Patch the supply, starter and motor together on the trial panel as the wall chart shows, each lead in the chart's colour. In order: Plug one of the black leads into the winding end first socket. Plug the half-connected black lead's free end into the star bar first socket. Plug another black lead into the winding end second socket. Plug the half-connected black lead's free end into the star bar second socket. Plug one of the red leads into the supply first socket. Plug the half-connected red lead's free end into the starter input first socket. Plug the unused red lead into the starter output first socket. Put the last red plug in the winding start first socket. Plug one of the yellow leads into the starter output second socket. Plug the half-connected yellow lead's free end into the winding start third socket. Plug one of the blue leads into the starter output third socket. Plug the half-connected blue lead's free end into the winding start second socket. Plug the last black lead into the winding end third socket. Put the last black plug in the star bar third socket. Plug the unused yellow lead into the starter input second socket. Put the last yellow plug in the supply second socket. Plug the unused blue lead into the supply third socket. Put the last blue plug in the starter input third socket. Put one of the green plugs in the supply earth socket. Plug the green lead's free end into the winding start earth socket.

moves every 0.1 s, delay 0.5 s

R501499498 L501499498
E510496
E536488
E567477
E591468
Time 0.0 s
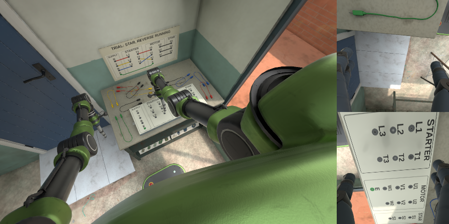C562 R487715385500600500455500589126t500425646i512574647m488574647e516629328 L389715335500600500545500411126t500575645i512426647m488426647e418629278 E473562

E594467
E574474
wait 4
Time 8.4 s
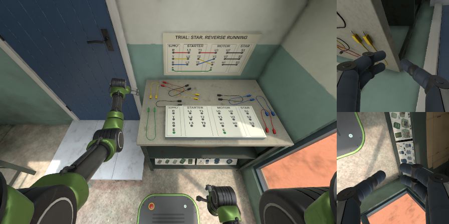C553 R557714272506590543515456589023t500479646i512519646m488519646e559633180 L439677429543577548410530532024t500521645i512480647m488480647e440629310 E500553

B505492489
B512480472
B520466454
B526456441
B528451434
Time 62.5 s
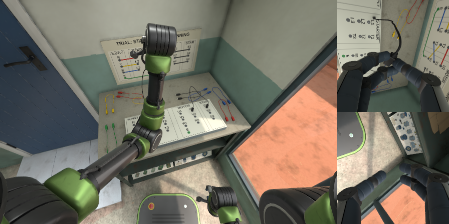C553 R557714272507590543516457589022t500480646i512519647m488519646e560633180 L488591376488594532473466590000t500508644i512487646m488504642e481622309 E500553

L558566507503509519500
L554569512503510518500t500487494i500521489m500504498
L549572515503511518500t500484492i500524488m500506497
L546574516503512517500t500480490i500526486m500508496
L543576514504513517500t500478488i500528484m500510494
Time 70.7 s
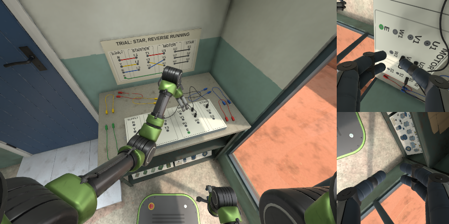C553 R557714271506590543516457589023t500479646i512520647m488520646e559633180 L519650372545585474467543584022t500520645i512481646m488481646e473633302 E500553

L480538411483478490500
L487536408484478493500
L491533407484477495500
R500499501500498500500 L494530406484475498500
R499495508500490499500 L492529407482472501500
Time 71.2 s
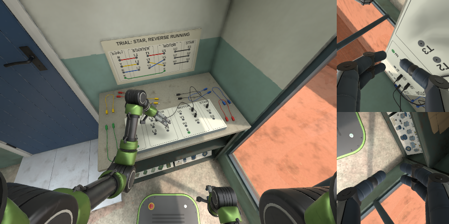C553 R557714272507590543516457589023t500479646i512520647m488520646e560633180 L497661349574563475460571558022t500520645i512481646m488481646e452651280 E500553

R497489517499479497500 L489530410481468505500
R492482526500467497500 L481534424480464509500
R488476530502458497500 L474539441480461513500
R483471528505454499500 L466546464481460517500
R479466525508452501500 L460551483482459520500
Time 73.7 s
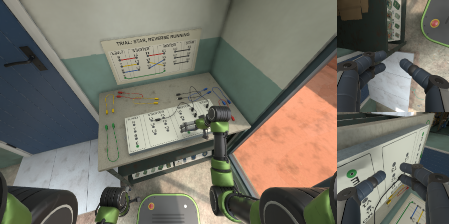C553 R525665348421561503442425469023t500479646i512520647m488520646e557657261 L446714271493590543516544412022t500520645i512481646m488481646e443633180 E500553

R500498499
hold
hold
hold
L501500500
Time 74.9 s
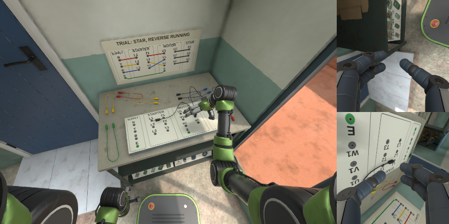C553 R529653363419558493452427452023t500479646i512520647m488520646e560650283 L447714271493590543516544412022t500520645i512481646m488481646e442633180 E500553

R481486533513477502500
R460495536517469501500
R443512525518469500500
R430529509518472498500
R426538498519476497500
R432538496522479496500
R443535500523481495500
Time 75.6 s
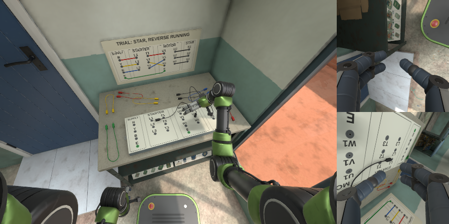C553 R524651370420559484462432437023t500479646i512520647m488520646e559646291 L447714271493590543516544412022t500520645i512481646m488481646e441633180 E500553

R460526507523485496500
R476517512520490497500
R489509511514495498500
R496504506
hold
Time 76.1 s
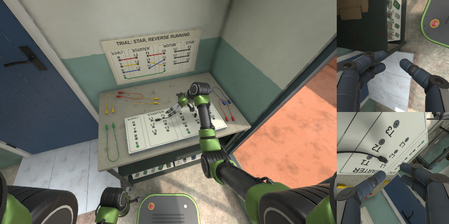C553 R501662372429566474484449415023t500479646i512520647m488520646e551645292 L447714271493590543516544412022t500520645i512481646m488481646e442633180 E500553

hold
hold
R495506497501500500500
R491511495
R486517493502501500500
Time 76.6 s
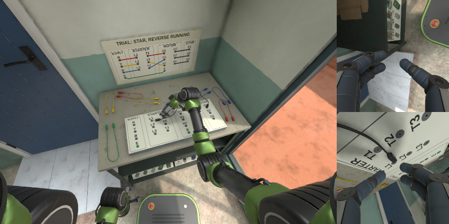C553 R493668375435573481492468405023t500479646i512520647m488520646e547646289 L447714271493590543516544412022t500520645i512481646m488481646e442633180 E500553

R485518493
R486519494
R488519495
R492517497
R495514498
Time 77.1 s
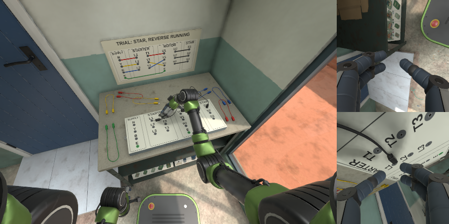C553 R491670375435573482492469405023t500479646i512520647m488520646e546647288 L447714271493590543516544412022t500520645i512481646m488481646e442633180 E500553

R497509498
hold
hold
R499503498500500500500t500503501i500495500m500496500
Rm500495500
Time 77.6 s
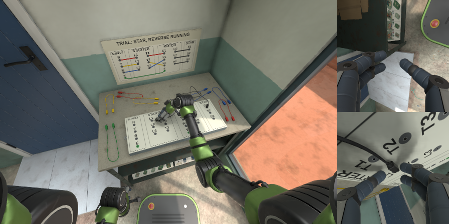C553 R487677373435574483491470405023t500479646i512520647m488520646e545648285 L447714271493590543516544412022t500520645i512481646m488481646e442633180 E500553

R499504497t500503501i500495500
R500503497t500504500i500494500m500495500
Rt500504500i500494500m500495500
Rt500504500i500494499m500495500
R500502498t500498501i500499500m500495500
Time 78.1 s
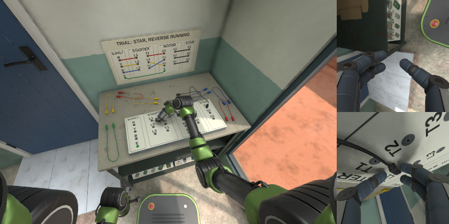C553 R486678374434574484491472405019t500482645i512518647m488518646e545649285 L447714271493590543516544412022t500520645i512481646m488481646e442633180 E500553

Rm500495500
Rm500495500
Rm500495500
Rt500506498i500494498m500496498
Rt500518491i500484493m500487493
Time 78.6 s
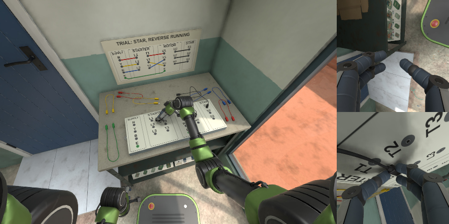C553 R486678374434574484491472405007t500487645i512513647m488511647e545649284 L447714271493590543516544412022t500520645i512481646m488481646e442633180 E500553

Rt500529482i500475487m500479487
Rt500529481i500472485m500479487
Rt500525485m500485491
Rt500522487i500470484
R500502498
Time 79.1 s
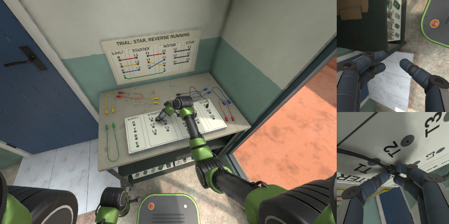C553 R486678373434573484491471405005t500488645i512512647m488507647e545649285 L447714271493590543516544412022t500520645i512481646m488481646e442633180 E500553

R500503498
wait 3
Rt500521488i500469483
hold
hold
R502499499496504502500
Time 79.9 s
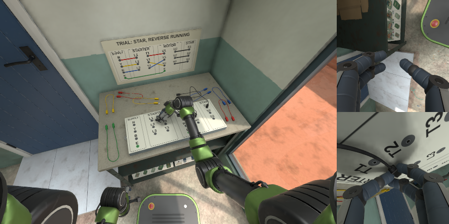C553 R486678374434573484491471405000t500493641i512513647m488497641e545649285 L447714271493590543516544412022t500520645i512481646m488481646e442633180 E500553

R505495500492509505500
R508489503486516510500
R511482506481522513500t500519490i500470483m500489494
R515477509477528516500t500514494i500474487m500493497
R517475511474532517500t500508498i500479490m500498499
R520474514472534518500t500505499i500482491m500500501
R522474516471535518500
R525474519470535518500t500508497i500483492m500499499
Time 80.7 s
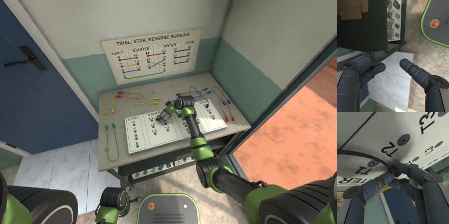C553 R487677374428568484484462409000t500493641i512513647m488497641e546649284 L447714271493590543516544412022t500520645i512481646m488481646e442633180 E500553

R526475520470535518500
R528476521470535518500
R529478522470536518500
R531479522470536518500
R532480523470536518500
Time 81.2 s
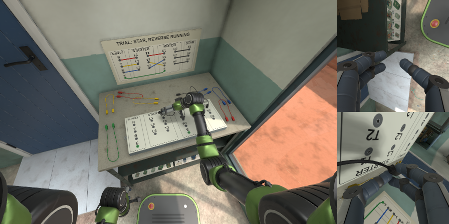C553 R493667379411546499464428440000t500490644i512512646m488499643e550648286 L447714271493590543516544412022t500520645i512481646m488481646e442633180 E500553

R534480524470535518500
R535481524470535518500
R537483524470535519500
R539485523469535519500
R542488522469534519500
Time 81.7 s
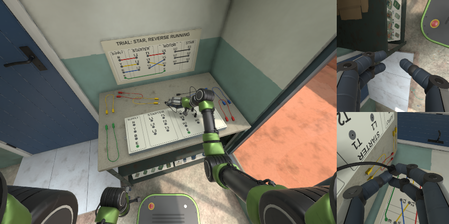C553 R504658388408529528467406492000t500490644i512512646m488499642e554647288 L447714271493590543516544412022t500520645i512481646m488481646e442633180 E500553

R546489520469534519500
R550492517470534520500
R553494513470534521500
R557496507470533522500
R561498500470532523500
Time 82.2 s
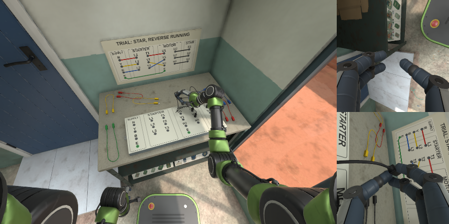C553 R518651399422525557499408539000t500490644i512512646m488499642e558646291 L447714271493590543516544412022t500520645i512481646m488481646e442633180 E500553

R563500490470531524500t500512494i500486495
R564503481470530526500
R560509472469529527500
R555516466469527528500
R546524464468526529500
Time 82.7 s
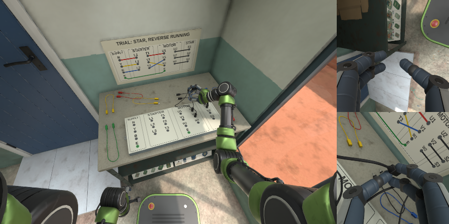C553 R538649405444535575544435562000t500490644i512512646m488499642e564645293 L447714271493590543516544412022t500520645i512481646m488481646e442633180 E500553

R538532464468524529500t500513494i500482492m500495498
R529537468470522527500t500510496i500485494m500498500
R522538473474519523500
R515534479479516519500m500498499
R510527485484512514500t500511495i500484493
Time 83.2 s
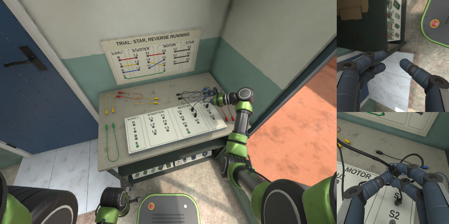C553 R562652397460550577582482554000t500492643i512514648m488499642e571647287 L447714271493590543516544412022t500520645i512481646m488481646e441633180 E500553

R505518490490508509500
hold
hold
hold
hold
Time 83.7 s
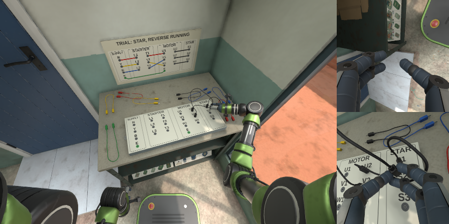C553 R572666386461564566592527528000t500492643i512514648m488499643e573650279 L447714271493590543516544412022t500520645i512481646m488481646e441633180 E500553

hold
hold
hold
hold
hold
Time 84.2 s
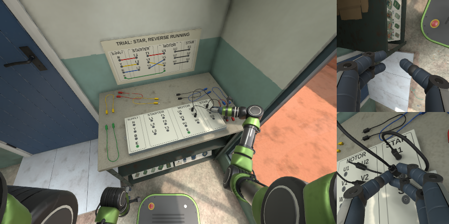C553 R573670385460566564592534522000t500492643i512514648m488499643e573651276 L447714271493590543516544412022t500520645i512481646m488481646e441633180 E500553

R499501499502500497500
R499503499503500495500
R498506499505500492500
R498507498505500492500
R498507498
R499507498502500496500
R500507499
R500507499
R500507500
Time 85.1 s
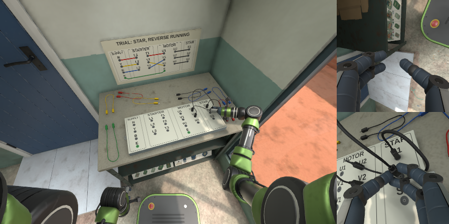C553 R573671385464566566593528523000t500492643i512514648m488499643e572652275 L447714271493590543516544412022t500520645i512481646m488481646e441633180 E500553

R499507500
R499507500t500514493i500481492m500495497
R500507500t500517491i500479491m500492496
R500505500t500519489i500476489m500490495
Rt500522487i500474487m500488493
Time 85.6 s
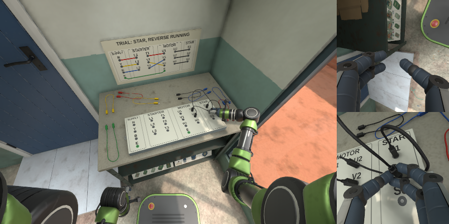C553 R573674385467565568594523523000t500492643i512514647m488499643e571653274 L447714271493590543516544412022t500520645i512481646m488481646e442633180 E500553

Rt500524485i500471485m500487492
Rt500525484i500470484m500486491
hold
Rm500487492
R499503500
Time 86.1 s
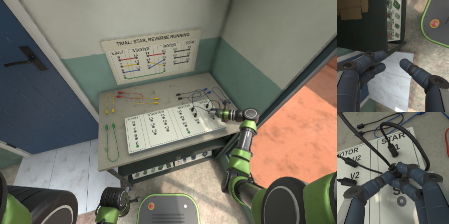C553 R573675385467565568594523523000t500493642i512514648m488498642e571653274 L447714271493590543516544412022t500520645i512481646m488481646e442633180 E500553

R499506501
R499509501
R499511501
R499512501
R499513501
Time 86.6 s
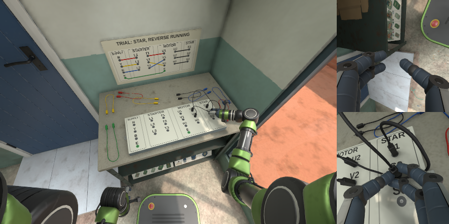C553 R573675385467565568594523523000t500494642i512514648m488497641e571653274 L447714271493590543516544412022t500520645i512481646m488481646e442633180 E500553

R499514501
R499512501
hold
hold
hold
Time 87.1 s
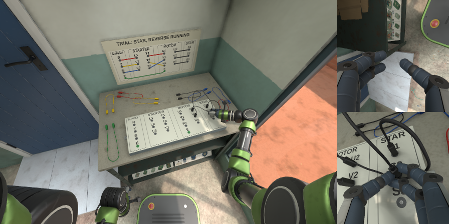C552 R573677385467565568594523524000t500494641i512514648m488497641e571653274 L447714272493590544516544412022t500520645i512481646m488481646e442633181 E500553

R500506500t500523486i500471485
R501502499t500516492i500478490m500495497
R501501498t500499500i500493496m500510503
Rt500487504i500504499m500521505
Rt500485504i500505499m500522505
R500501499t500485504i500505499m500524505
R500497500t500489502i500504499m500523505
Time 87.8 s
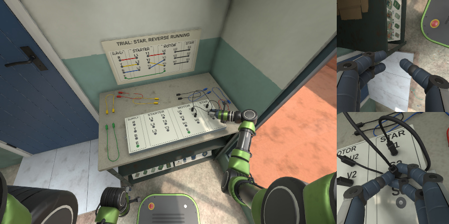C552 R573678386467564569594523524000t500494641i512514647m488497641e571653274 L447714272493590544516544412022t500520645i512481646m488481646e442633181 E500553

R501496501t500497500m500523505
R501494500t500501500i500500501m500521505
R502493498t500507498i500497500m500503502
R503489494t500515495i500490497m500489498
R505483490t500523489i500483493m500477493
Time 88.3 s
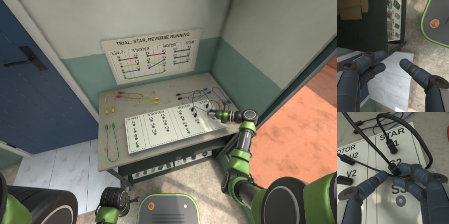C553 R573678384467566568594523524015t500481645i512519647m488508643e571653273 L447714271493590543516544412022t500520645i512481646m488481646e442633180 E500553

R508472482t500520490i500484493m500479492
R511463475t500490504i500507503m500506502
R514457469
R515453468501499499500t500482508i500513505m500514505
R515451474506498494500
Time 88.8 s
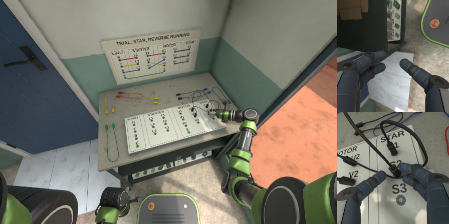C553 R573676384467566568594523523019t500483644i512518646m488521647e571653273 L447714271493590543516544412022t500520645i512481646m488481646e442633180 E500553

R516449484513497488500
R522447500520497479500t500499500
R528449514525498473500
R529459522525499470500
R525472525523499471500
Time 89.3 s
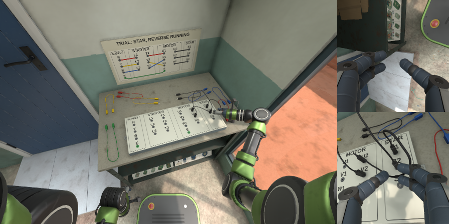C553 R577662375467565568594523523018t500482645i512517646m488517646e571654270 L447714271493590543516544412022t500520645i512481646m488481646e441633180 E500553

R517484520519499476500
R511492514514499481500
R505496506509499488500
hold
R500499500
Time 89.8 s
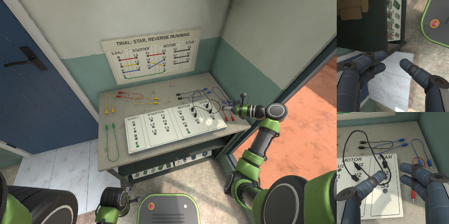C553 R586643375480554582596492528023t500479646i512520647m488520647e574653271 L447714271493590543516544412022t500520645i512481646m488481646e441633180 E500553

hold
hold
hold
B500500502
B500498510
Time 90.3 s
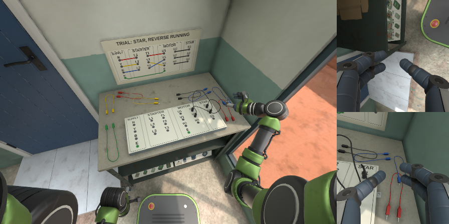C553 R591639381491542590590465526023t500479646i512520647m488520647e574653272 L447714271493590543516544412022t500520645i512481646m488481646e441633180 E500553

B501496521
B501493532
B502491542
B502490552
B503488560
B503487568
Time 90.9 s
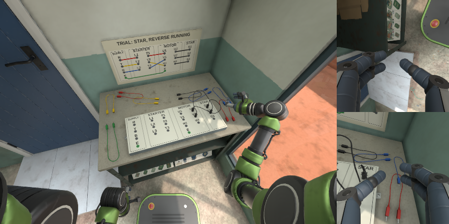C553 R591639381491541591590464525023t500479646i512520647m488520647e574653272 L447714271493590543516544412022t500520645i512481646m488481646e442633180 E500553

B503485574
B503485579
B504484582
B504483584
B504483584
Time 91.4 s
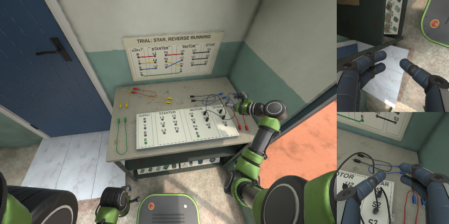C553 R591639381491541591590464525023t500479646i512520647m488520647e573653272 L446714271493590543516544412022t500520645i512481646m488481646e441633180 E500553

B504484583
R500499499 B504484580
B503485575
B503486569
B503488562
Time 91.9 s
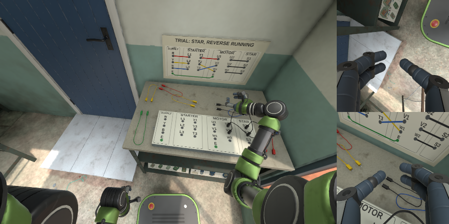C553 R591639381491541591590464525023t500479646i512520647m488520647e573653272 L447714271493590543516544412022t500520645i512481646m488481646e442633180 E500553

B502489554
B501492544
B501494533
B501496522
B501497512
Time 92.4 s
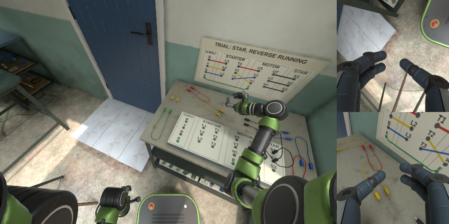C553 R591639381491541591590464525023t500479646i512520647m488520647e573653272 L446714271493590543516544412022t500520645i512481646m488481646e441633180 E500553

hold
hold
hold
hold
R499500500502497495500
